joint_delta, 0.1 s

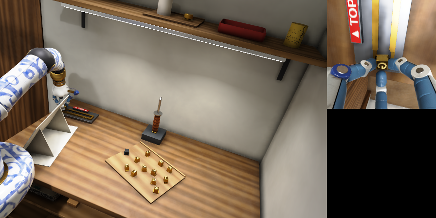R joints -19 68 31 61 -39 52 -121, 598 352 46, 14 6 -99, -99 10 -14, 14, tips 0 -16 147, 14 10 147, -10 5 145. Torso joints 553. Base. Camera -107 -688 801, 75 43 -50, 57 -80 17

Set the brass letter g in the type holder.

R503495499516498490505486t500504498i495495497m500500500 B500500500
